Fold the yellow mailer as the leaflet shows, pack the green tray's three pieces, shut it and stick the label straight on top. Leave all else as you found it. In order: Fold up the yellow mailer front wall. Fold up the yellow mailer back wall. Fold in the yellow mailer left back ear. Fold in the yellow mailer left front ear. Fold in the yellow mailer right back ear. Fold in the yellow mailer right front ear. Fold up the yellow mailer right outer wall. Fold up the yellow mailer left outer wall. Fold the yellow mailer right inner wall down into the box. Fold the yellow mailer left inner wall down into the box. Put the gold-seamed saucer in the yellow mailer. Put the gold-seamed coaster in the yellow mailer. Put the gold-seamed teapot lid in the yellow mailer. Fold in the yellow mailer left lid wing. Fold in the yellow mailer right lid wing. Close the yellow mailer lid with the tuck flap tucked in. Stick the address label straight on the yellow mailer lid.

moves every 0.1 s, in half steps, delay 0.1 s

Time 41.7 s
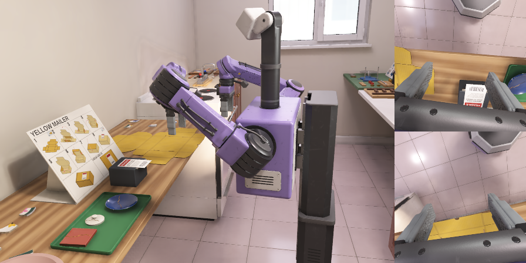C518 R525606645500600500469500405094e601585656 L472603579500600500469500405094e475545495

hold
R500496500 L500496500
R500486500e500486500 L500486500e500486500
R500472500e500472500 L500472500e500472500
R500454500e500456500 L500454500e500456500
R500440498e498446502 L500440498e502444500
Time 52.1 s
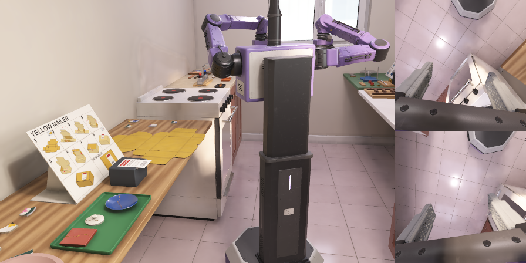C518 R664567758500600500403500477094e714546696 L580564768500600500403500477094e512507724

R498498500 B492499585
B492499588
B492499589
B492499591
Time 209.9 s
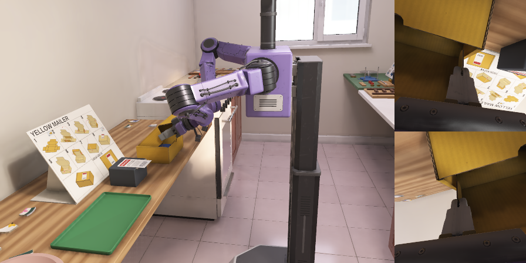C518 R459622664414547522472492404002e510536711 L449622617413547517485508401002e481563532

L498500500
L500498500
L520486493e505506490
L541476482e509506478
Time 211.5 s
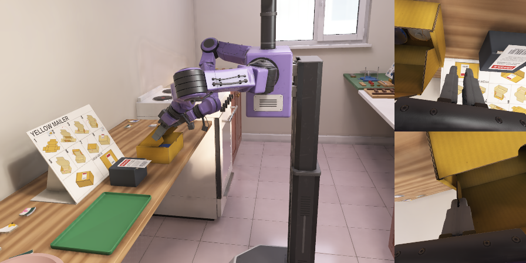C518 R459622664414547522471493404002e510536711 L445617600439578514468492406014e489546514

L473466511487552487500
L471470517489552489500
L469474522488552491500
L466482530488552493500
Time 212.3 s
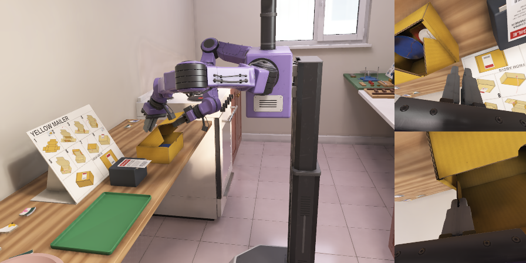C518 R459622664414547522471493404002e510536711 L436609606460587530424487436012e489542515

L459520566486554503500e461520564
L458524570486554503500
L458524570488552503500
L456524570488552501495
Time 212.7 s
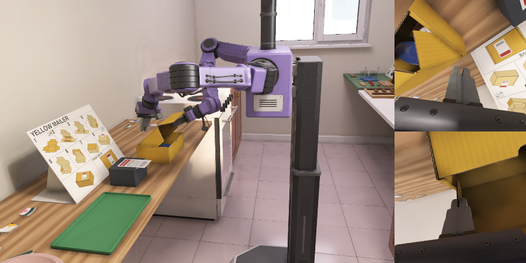C518 R460622664414547522471493404002e510536711 L430612616468589533410483460005e484544524

L456524568488552501500
L456524570488552503500
L458528572488552503500
Re502500504 L462536578488550503500e481548603
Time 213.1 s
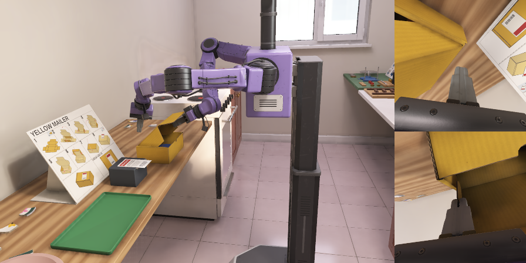C518 R460622664414547522471493404002e510536711 L424616626477591535403480487000e479547537

L474554583490542503500
L490570586494530502500
L506582582496518502500
L516582575
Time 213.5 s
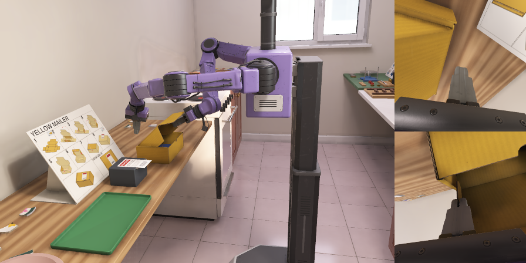C518 R460622664414547522471493405002e510537711 L419622638484593534403479511000e476555552

L525566551
R498502502498500500516 L531546530
Re503506510 L525524511
R500500500e505514514
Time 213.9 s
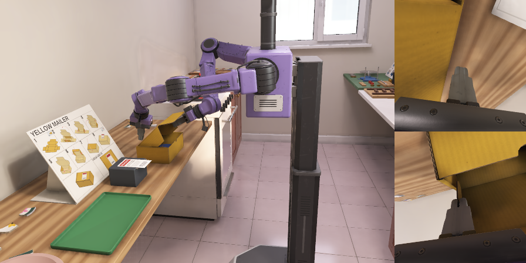C518 R460622664414547522471493404002e510537711 L422633647485593534403479515000e477560562

R522486497e516526537
R548474500e529536558
R555472529500498492500e558532587
R545480560501498484500e579510600
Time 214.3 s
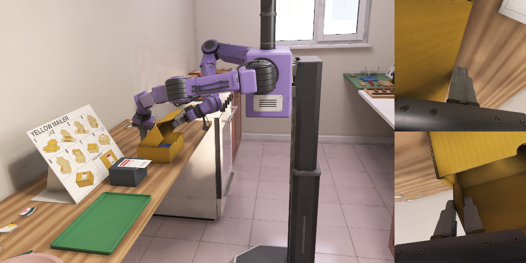C518 R462621664415547522471492405018e511539715 L424634647485593534403479515000e477560562

R522492575504498470500
R505500568504496460500 L500502500
R495502554504494452500
R490496540507490448503
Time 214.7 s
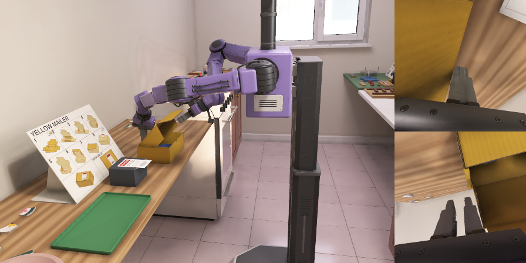C518 R467619673421557522472497404018e522539728 L424634648485593534403479515000e477560561

R493484524509484448500
R496474508512478453500
R501462490516470457500
R503452478520464463504
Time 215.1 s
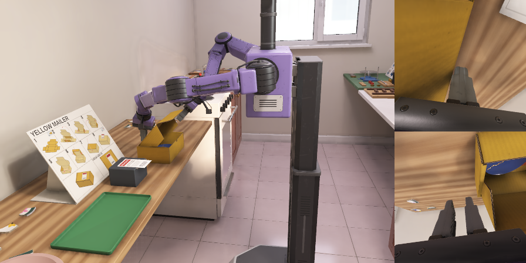C518 R466618678437575520478507403021e529529731 L424634648485593534403479515000e477560562

R506444470522460467500e507448476
R506442466524460469500e505452478
R508444466523458471500
R506444464523458471506
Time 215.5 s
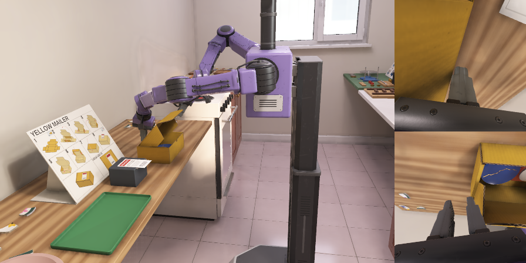C518 R466610675448583517499520402025e531521728 L424634647485593534403479515000e477560562

R504446464523454475500
R500450462525452481503
R496456462525450489500
R490462461522450497504e493488484
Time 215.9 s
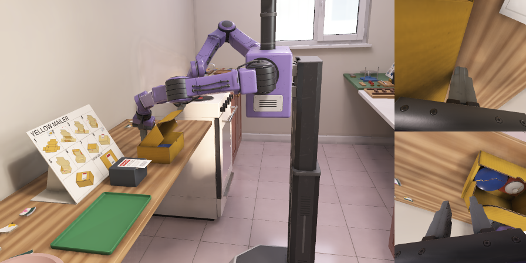C518 R467602670455588517524530408034e530515724 L424634647485593534403479515000e477560562

R486468459520450503500e493496490
R484472459520448509504e492502496
R482476459517448513500
R480478459517448517504
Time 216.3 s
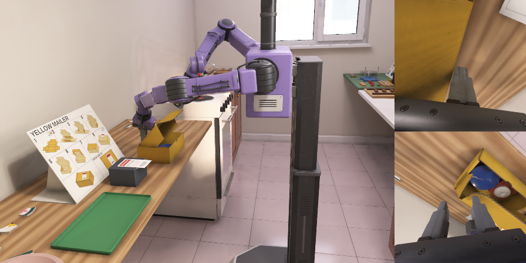C518 R465597664452586515547540421042e529514722 L424634647485593534403479515000e477560562

R480482459515448519500
R478484459515450519504
R478484457515450519500
R480484457515450519504e496516508
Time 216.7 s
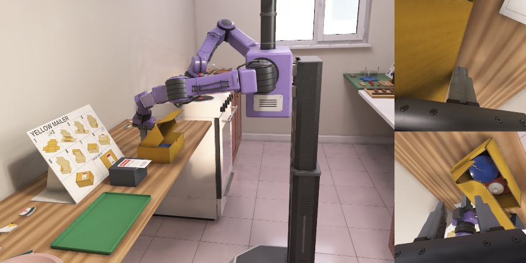C518 R462594658442581507562550440050e529514722 L424634647485593534403479515000e477560562

R480484457515448521500
R480484457513448521503
R480486453513448521500
R481488447513450519500
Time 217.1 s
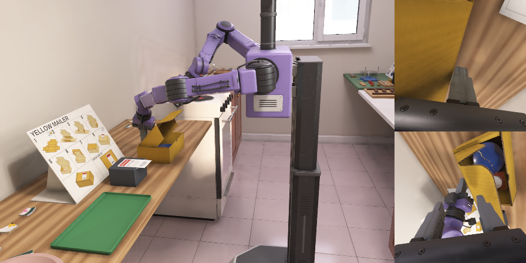C518 R459591652433574497570561462057e528517723 L424634647485593534403479515000e477560562

R483498439511460515500
R485508435507472510500
R491512447
hold
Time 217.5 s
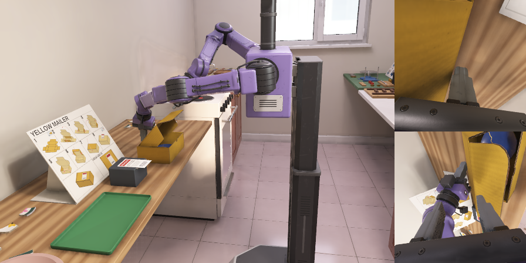C518 R456591643429569486571568482057e525518721 L424634647485593534403479515000e477560561

hold
hold
hold
hold
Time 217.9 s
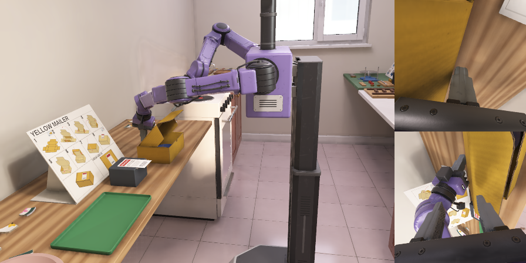C518 R455592639429569484570569484057e523518718 L424634647485593534403479515000e477560561

hold
R500502500
hold
hold
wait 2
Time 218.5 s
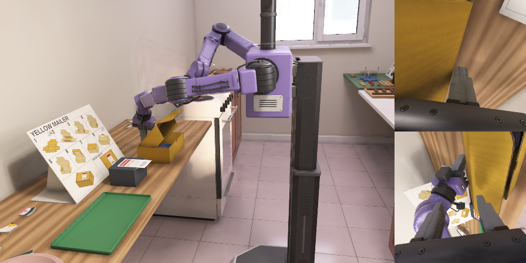C518 R455592639429569484570569484057e522518718 L424634647485593534403479515000e477560561

R506516498
R512532497e486522501
R514548497
R510554499
R502556500
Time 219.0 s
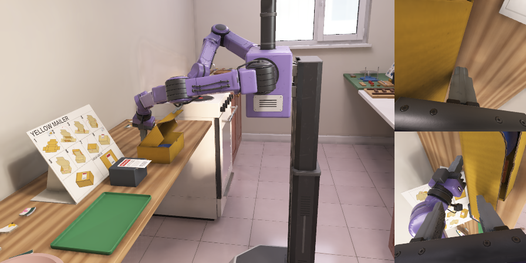C518 R457595639429569484570569484057e521521718 L424634647485593534403479515000e477560561

R492558504
R482556505
R476554507502500502495
R478554507502500508500
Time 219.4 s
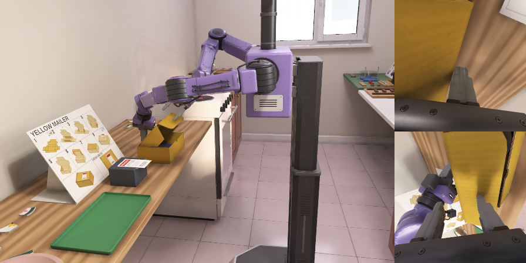C518 R456604639429568484570569484057e518525718 L424634647485593534403479515000e477560561

R484552505503500514488
R494556502505500520500
R502556500507500526500
R508552498507500528500
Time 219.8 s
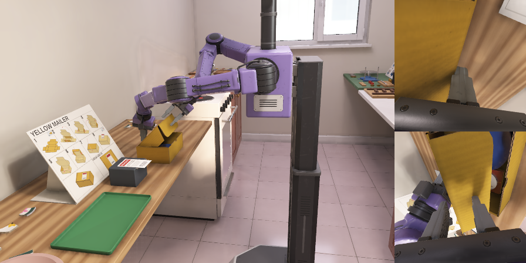C518 R454611640426565485567573485042e515532717 L424634647485593534403479515000e477560561

R512542497506500530500
R512536497506500532500
R512534497506500532500
R510534497506500532500
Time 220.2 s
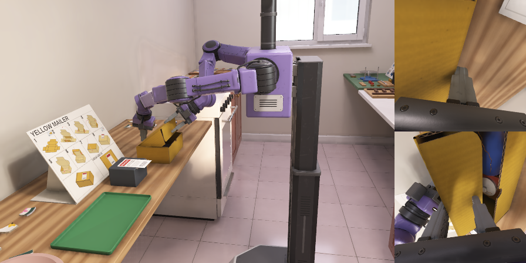C518 R456618639417554487556582488043e511541715 L424634647484593534403478515000e477560561

R510532497506500530500
R506524498505500522500
hold
hold
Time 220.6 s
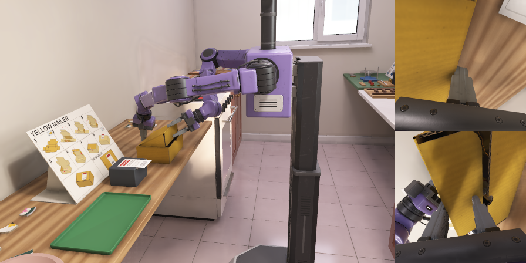C518 R458623639410541489542590491043e509550713 L424634647485593534403479515000e477560561

R498502500500500504500
hold
hold
hold
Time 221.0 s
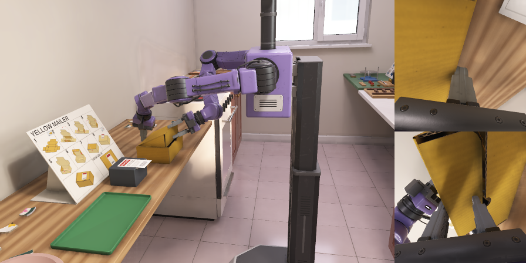C518 R458623639408539489540591491043e508552712 L424634647485593534403479515000e477560561

R502502498499502486500
R504504498497506472500e504478506
R508506498496508458500
R510508497496510454503
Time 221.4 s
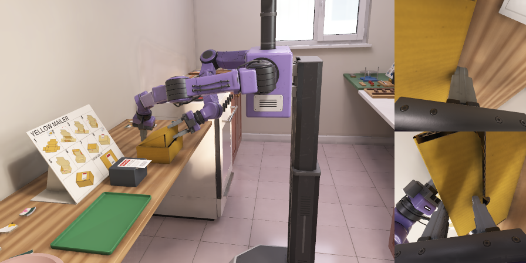C518 R458624639410543489544589490043e508551712 L424634647485593534403479515000e477560561

R510508497497510450500
R512510497497508450506
R514514497499508450500
R516520495499508450500
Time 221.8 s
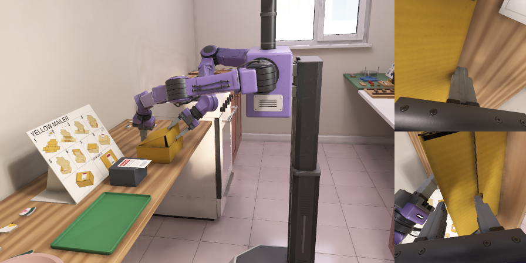C518 R459625639423563493563576486050e509545712 L424634647485593534403479515000e477560561

R518534493502510454500
R518544493504510460500
R516548493505508472500e484512469
R512546497505506482503e487520479
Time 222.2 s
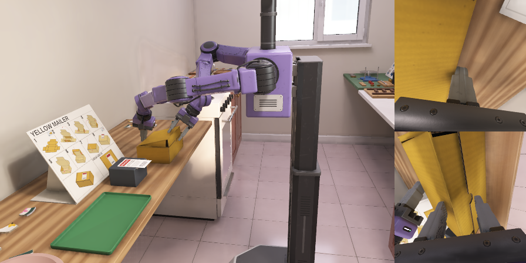C518 R462629638440580497579559483050e508540710 L424634648485593534403479515000e477560561

R508540498505504490500
R502530500504504496500
R502520500
hold
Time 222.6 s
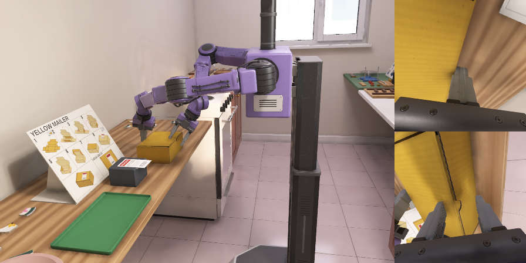C518 R463635637446584500583553482054e506543706 L424634647485593534403479515000e477560561

hold
hold
hold
R500480500498500494497 L494474502
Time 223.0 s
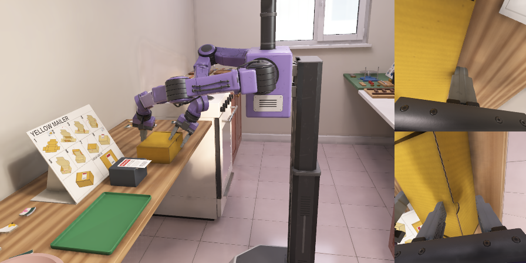C518 R463636637446584502582554482054e505544705 L424634647485593534403479515000e477560561

R500456500499500490494 L492446500500500500510e498478492
R496424508497500484500 L501414486500500500506e496460470
R493406522495500480490e534442544 L518398467498500502500e497444444
R483410549491500474500e548454571 L539402438494500502507e500436414
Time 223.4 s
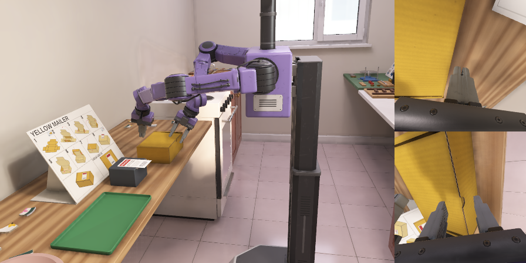C518 R463630638450587501585549481038e506540707 L423627647485593534403479515002e477557560

R474428577488498469489e560474587 L555416413492500504511
R465446600484498465500e563494591 L565430395490500501500
R460460614482498465490e564508587 L572440388490500501505
R460466616482498465500e558516575 L574444384490500501500
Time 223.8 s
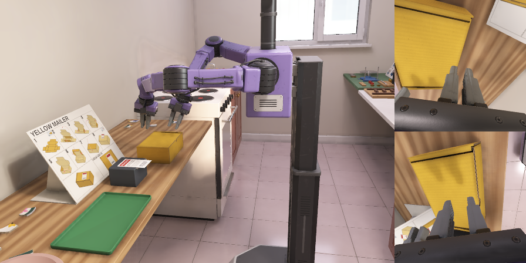C518 R459619649464593495592534479017e514534718 L431614635483594531404477515018e477548546

R462468618482498465492e551516561 L576444380490500501505
R462468618484498465500e538520544 L576444380488500501500
R462468614484498465493e526520531 L574446384488500501503
R467470602486496469500 L565452395490500501500
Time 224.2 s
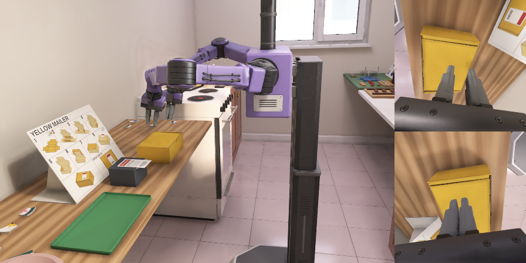C518 R453614667482597487596515477000e522536728 L441605617481595526404476516026e482541528

R474474585487496475500 L555462413492500502500
R483484557491498484500 L537474442494500500500
R490490532 L522486467
hold
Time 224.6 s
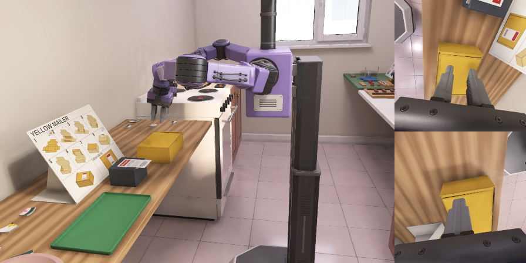C518 R450611679494598480598501478000e524539730 L449599604479595523405475517026e490537515

R498500506500500498500
hold
R500500500
hold
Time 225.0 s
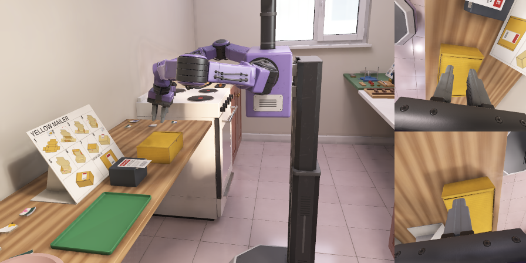C518 R449610680496598479598500478000e524539730 L450599603480596522404476517026e491536514

B500500501
B500500511
B500500529
R500500498 L500500498 B500500548
R498500494 B500500556
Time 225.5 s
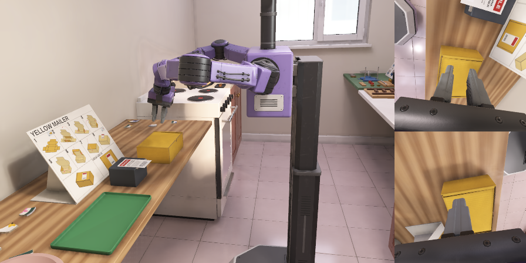C518 R447610677496598479598500481000e521539729 L450599600480596521404476514026e494536511

R498500492 L500502492 B500500552
B500500538
R502500504 L502500502
hold
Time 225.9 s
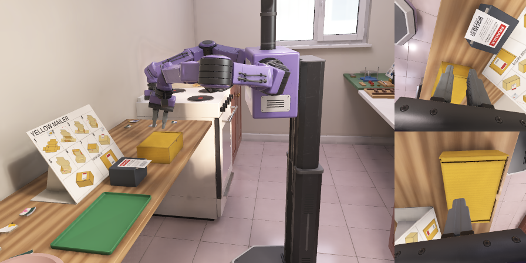C518 R439610656499598479600500495000e505539719 L453599581477596518403476500026e510536500

L500498508
R500500504
hold
hold
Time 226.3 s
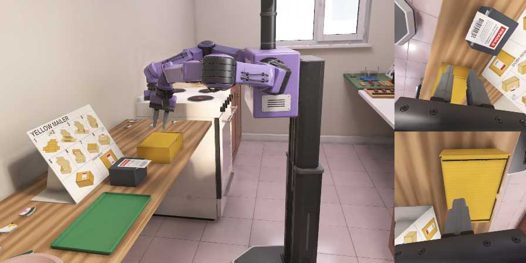C518 R439610657499598479600500496000e504539719 L454599582477596518403476500026e510536500

hold
hold
hold
hold
